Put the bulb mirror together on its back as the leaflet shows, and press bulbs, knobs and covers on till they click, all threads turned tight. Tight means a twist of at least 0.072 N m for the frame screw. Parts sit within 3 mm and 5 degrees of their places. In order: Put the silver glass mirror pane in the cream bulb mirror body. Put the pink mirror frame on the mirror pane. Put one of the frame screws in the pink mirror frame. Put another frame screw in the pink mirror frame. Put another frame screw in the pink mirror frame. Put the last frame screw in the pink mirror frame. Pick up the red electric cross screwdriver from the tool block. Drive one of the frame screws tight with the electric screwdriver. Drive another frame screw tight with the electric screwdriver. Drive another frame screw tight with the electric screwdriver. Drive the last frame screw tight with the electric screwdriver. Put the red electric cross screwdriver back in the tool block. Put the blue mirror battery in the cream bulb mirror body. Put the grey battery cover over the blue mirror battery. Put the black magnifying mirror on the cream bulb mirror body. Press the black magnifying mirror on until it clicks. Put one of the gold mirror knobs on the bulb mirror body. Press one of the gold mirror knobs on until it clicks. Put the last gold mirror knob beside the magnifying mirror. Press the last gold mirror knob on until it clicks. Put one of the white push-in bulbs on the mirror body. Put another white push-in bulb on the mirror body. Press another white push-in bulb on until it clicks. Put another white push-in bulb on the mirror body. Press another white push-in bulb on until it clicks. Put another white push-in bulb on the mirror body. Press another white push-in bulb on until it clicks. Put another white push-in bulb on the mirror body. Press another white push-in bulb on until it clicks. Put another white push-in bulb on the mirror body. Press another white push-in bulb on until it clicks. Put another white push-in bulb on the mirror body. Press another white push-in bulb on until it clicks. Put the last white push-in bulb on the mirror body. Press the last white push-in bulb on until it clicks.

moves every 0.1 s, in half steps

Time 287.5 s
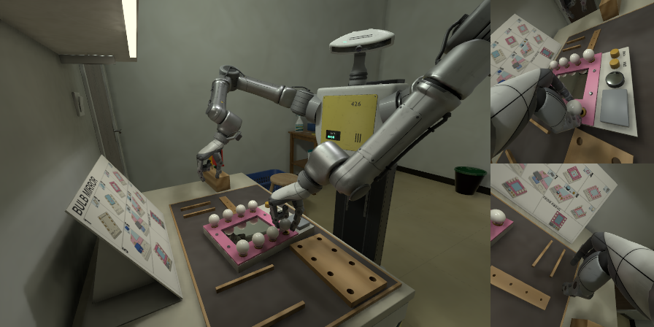C518 R460579459500600500410500456025t514522634i516579635m507547580r489543571e480481543 L524593389500600500595500468014t515471634i516429636m507451568r489454560e605483353

Lt499491498
Lt499491498
L503498500t499492499i501508498
L506488500t499493499i501507498
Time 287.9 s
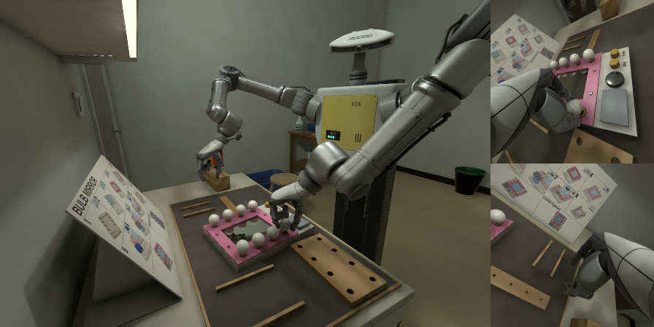C518 R460579459500600500410500456025t514522634i516579635m507547580r489543571e480481543 L524593389500600500595500468015t515471634i516429636m507451568r489454560e605483353

L507480502t499494499m500500501r500500501
Lt499495499i501505499m500501502
L503492500t499496499i501504499m500501503r500501502
Lt499496499m500501503r500501503
